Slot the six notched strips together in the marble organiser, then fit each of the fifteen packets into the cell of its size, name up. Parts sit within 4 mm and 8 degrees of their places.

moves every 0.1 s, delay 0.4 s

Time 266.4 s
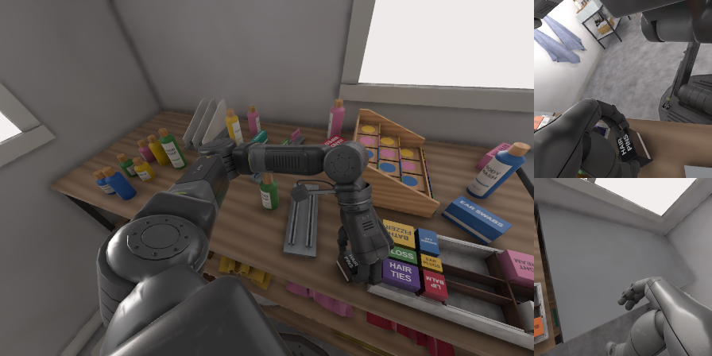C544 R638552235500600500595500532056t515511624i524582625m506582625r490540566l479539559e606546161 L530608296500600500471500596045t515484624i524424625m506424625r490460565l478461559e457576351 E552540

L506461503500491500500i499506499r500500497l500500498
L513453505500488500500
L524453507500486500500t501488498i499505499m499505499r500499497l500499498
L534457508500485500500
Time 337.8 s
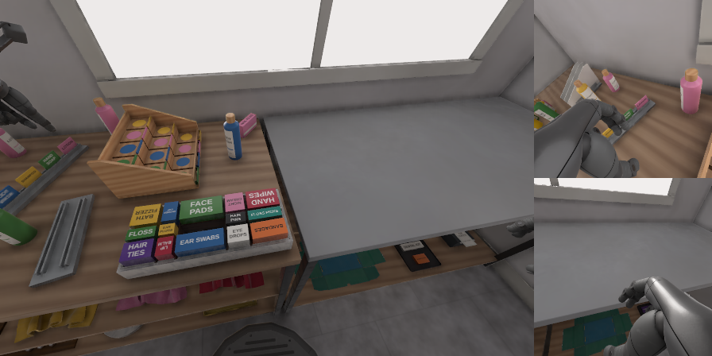C547 R620589291456588520541500591065t515507624i524587625m506587625r490540566l479539559e616557183 L357568358508597521593500463042t515482625i524425625m506425625r490460566l479461560e369538262 E494540

B521437443
B520441447
B519447452
B517454458
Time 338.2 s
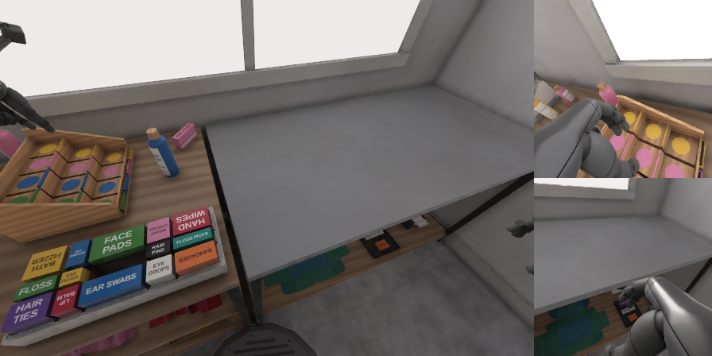C547 R620589290456588520541500591065t515507624i524587625m506587625r490540566l479539559e615557183 L357568358509597521593500463042t515482625i524425625m506425625r490460566l479461560e369538261 E494540

B514463467
B510472475
B506484485
B503493493
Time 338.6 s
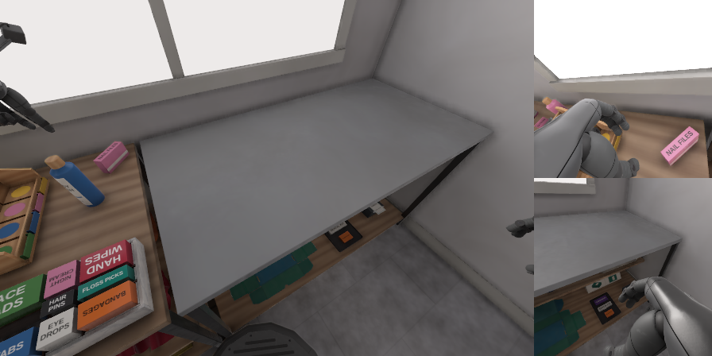C547 R619589290456587519541500591065t515507624i524587625m506587625r490540566l479539559e614557183 L356568358508598520593500463042t515482625i524425625m506425625r490460566l479461560e368538261 E494540

hold
hold
hold
hold
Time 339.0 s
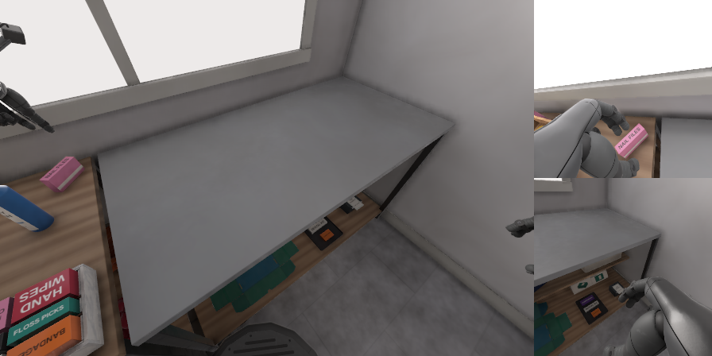C547 R619590290455587519541500591065t515507624i524587625m506587625r490540566l479539559e614557182 L356568358508598520593500463042t515482625i524425625m506425625r490460566l479461560e367538261 E494540

hold
hold
hold
hold
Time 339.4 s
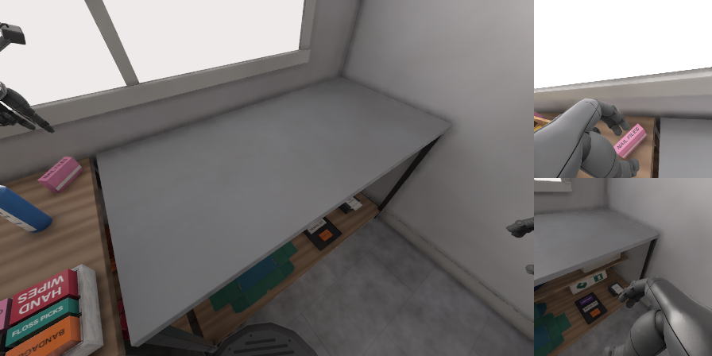C547 R620589290456588520541500591065t515507624i524587625m506587625r490540566l479539559e615557183 L356568358508597521593500463042t515482625i524425625m506425625r490460566l479461560e369538262 E494540

E509500
E531500
E563500
E597500
E626500
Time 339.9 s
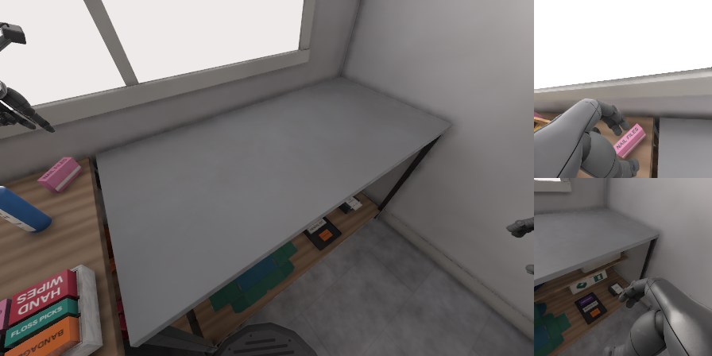C547 R620589290456588520541500591065t515507624i524587625m506587625r490540566l479539559e615557183 L357568359508597521593500462042t515482625i524425625m506425625r490460566l479461560e368538262 E495540

E646500
E654500
E649500
E633500
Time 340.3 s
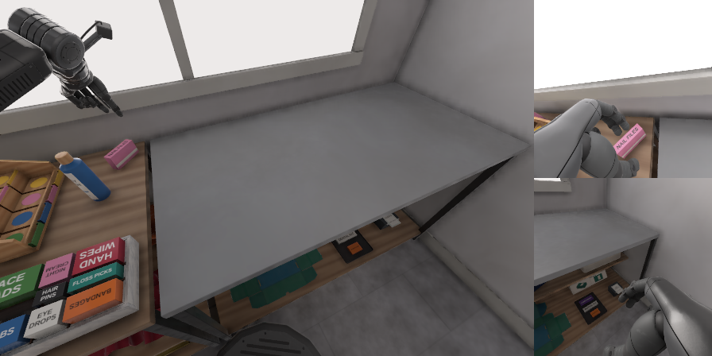C547 R631589256462588530563500578065t515507624i524587625m506587625r490540566l479539559e599557154 L394568389513597518580500440042t515482625i524425625m506425625r490460566l479461560e381538293 E509540

E605500
E569500
hold
hold
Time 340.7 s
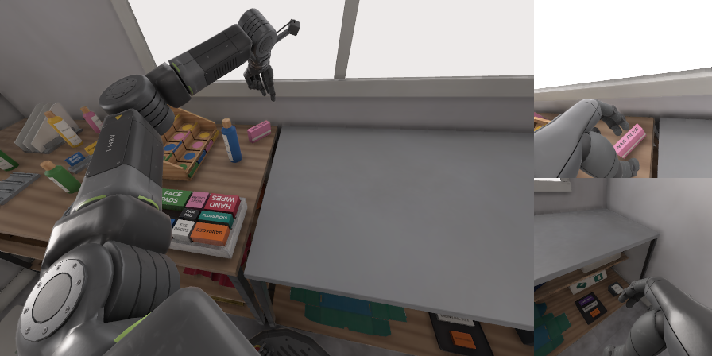C544 R621589173487588547596500527065t515507624i524587625m506587625r490540566l479539559e535557108 L505568418521597507530500405042t515482625i524425625m506425625r490460566l479461560e438539348 E545540

hold
hold
hold
hold
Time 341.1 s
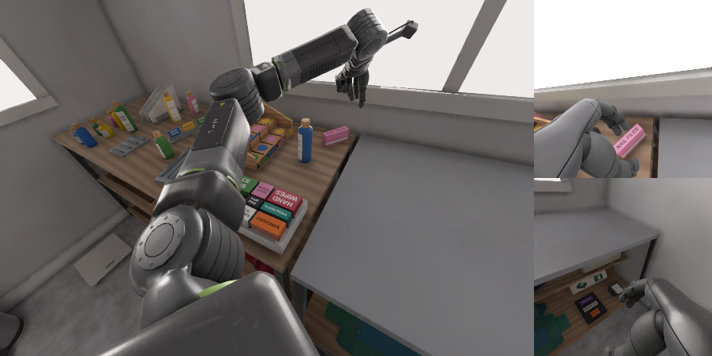C543 R598590138501588548600500497065t515507624i524587625m506587625r490540566l479539559e497558101 L560568407522597500501500400042t515482625i524425625m506425625r490460566l479461560e476539359 E562540

L498508507500497500500
L495518514500494499500
L492534523500490499500
L491544528500488499500
L490551531500487499500
L491550529501487498500
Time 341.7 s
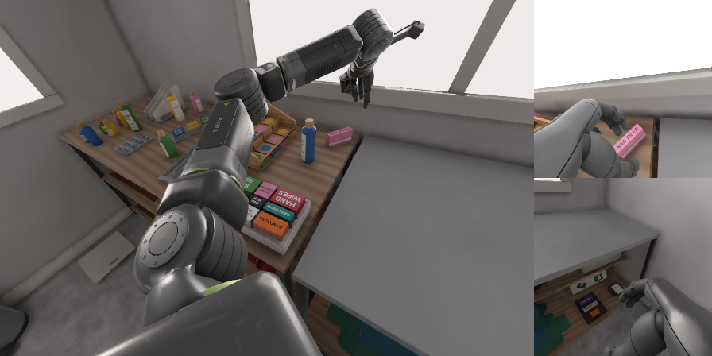C542 R597590137502587548600500496065t515507624i524587625m506587625r490540566l479539559e496558101 L562569407522597500501500400042t515482625i524425625m506425625r490460566l479461560e477539360 E563540

L491544526501488498500e508513500
L493535521501490499500
L495522516500493499500
L497514511500495500500
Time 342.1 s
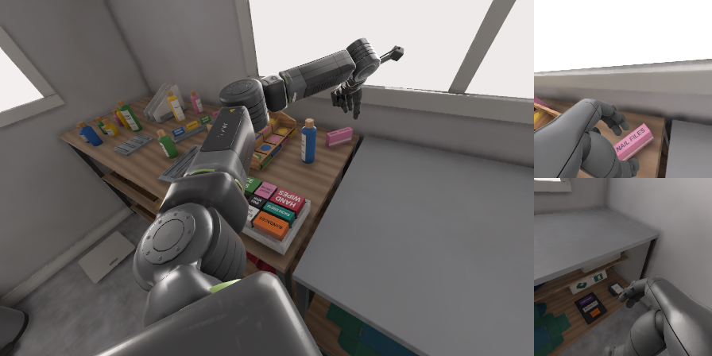C543 R597590137502588548600500496065t515507624i524587625m506587625r490540566l479539559e496558101 L559584417523597503515500401042t515482625i524425625m506425625r490460566l479461560e478545360 E563540

L498506507
L499502502501499500500
hold
hold
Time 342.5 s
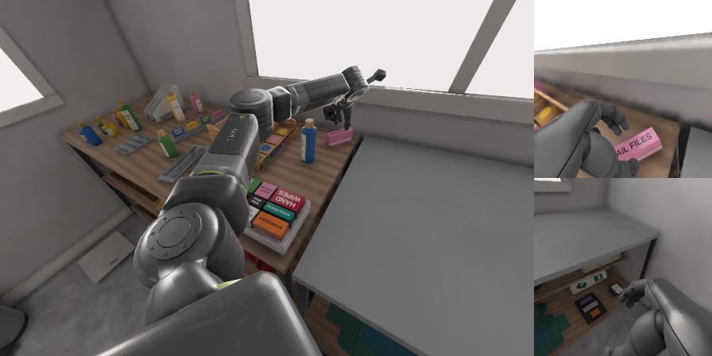C543 R597590137502588548600500496065t515507624i524587625m506587625r490540566l479539559e496558101 L556599425525597507528500404042t515482625i524425625m506425625r490460566l479461560e481550360 E563540

hold
hold
hold
L501500501
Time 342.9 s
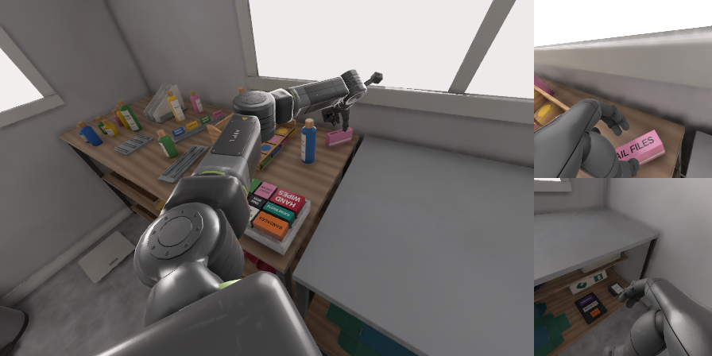C543 R597590137502588548600500496065t515507624i524587625m506587625r490540566l479539559e496558101 L555601427525597508531500405042t515482625i524425625m506425625r490460566l479461560e482551360 E563540

L501501502
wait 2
L501499500
hold
L500502499
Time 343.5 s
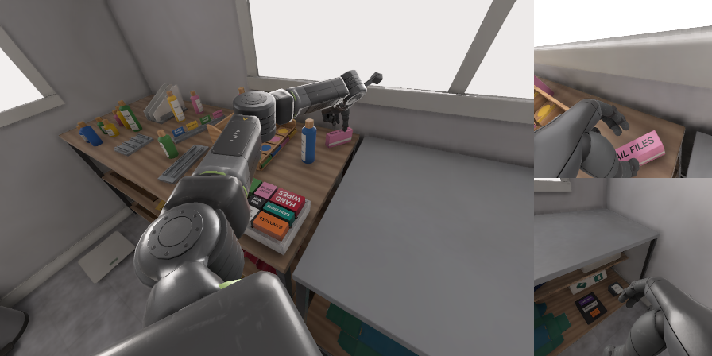C543 R597590137502588548600500496065t515507624i524587625m506587625r490540566l479539559e496558101 L555601428525597508531500405042t515482625i524425625m506425625r490460566l479461560e483551360 E563540

L500508498
L500514498499500500500
L500516499
L500513500
L500509500
L500504500
